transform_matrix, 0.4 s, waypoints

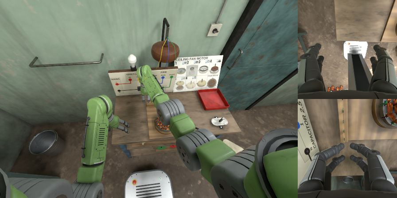R 634 -41 122, -1 0 -100, -100 1 1, 13, tips 18 -14 147, 18 14 147, -18 14 147, -18 -14 147. L 381 160 187, 0 0 -100, 0 -100 0, 126, tips 18 74 147, 18 -74 147, -18 -74 147, -18 74 147. Base. Camera 107 -7 828, 59 -6 -80, -11 -99 0
right matrix: -0.005 -1.000 -0.013 0.634 -1.000 0.006 -0.005 -0.041 0.005 0.013 -1.000 0.122; gripper: 0.013; thumb: 0.018 -0.014 0.147; index: 0.018 0.014 0.147; middle: -0.018 0.014 0.147; ring: -0.018 -0.014 0.147
left matrix: 1.000 0.000 -0.001 0.381 0.000 -1.000 0.001 0.160 -0.001 -0.001 -1.000 0.187; gripper: 0.126; thumb: 0.018 0.074 0.147; index: 0.018 -0.074 0.147; middle: -0.018 -0.074 0.147; ring: -0.018 0.074 0.147
base: 0.000 0.000 0.000

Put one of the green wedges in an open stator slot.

right matrix: -0.006 -1.000 0.000 0.643 -1.000 0.006 0.000 -0.040 0.000 0.000 -1.000 0.074; gripper: 0.012; thumb: 0.018 -0.015 0.146; middle: -0.018 0.015 0.147; ring: -0.018 -0.015 0.147
left matrix: 1.000 0.000 -0.003 0.381 0.000 -1.000 0.000 0.160 -0.003 0.000 -1.000 0.187
